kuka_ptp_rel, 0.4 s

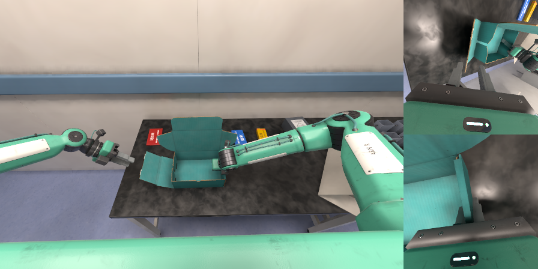R joints 76 30 -119 108 43 -62 98, 511 -113 24, 32 0 -95, 1 -100 0, 9. L joints 81 74 -108 108 126 -48 9, 479 306 160, 0 -68 -74, 1 -74 68, 34. Torso joints 740. Base. Head -1 49. Camera 133 -1 728, 66 -2 -75, -3 -100 0

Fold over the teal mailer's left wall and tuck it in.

R: PTP_REL {A1 -0.01, A2 0.07, A3 0.01, A4 0.04, A5 -0.03, A6 0.03, A7 -0.02}
R: GRIP(6.5)
L: PTP_REL {A1 -11.47, A2 -3.46, A3 1.73, A4 -10.28, A5 11.35, A6 2.25, A7 -18.20}
L: GRIP(73.2)
